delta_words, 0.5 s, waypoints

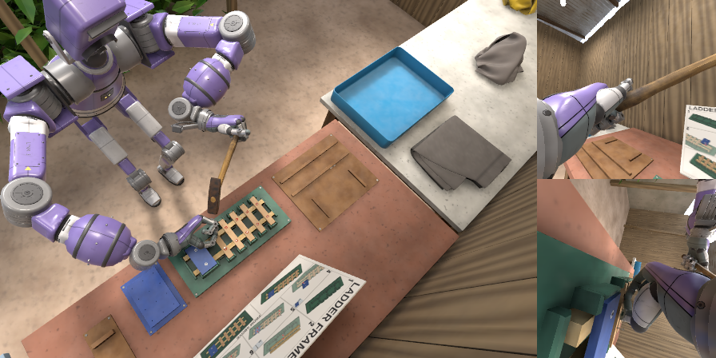R -79 923 239, 88 47 -11, 13 0 99, 0, tips 17 39 105, 20 51 107, 7 44 68, -10 41 61. L 0 756 443, 62 45 -65, -73 64 -25, 0, tips 63 -98 78, 22 -37 61, 5 -41 52, -12 -41 48. Base. Camera 1770, 7 90 42, 100 -8 0

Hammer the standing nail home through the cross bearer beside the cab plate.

R down 6 near 1 tipaway 0 open 1t501501499i501500500m500500500r500500500 L right 5 down 154 away 28 tipaway 26 tipright 3t502502502i500498497m500496500r500499499 B500500500
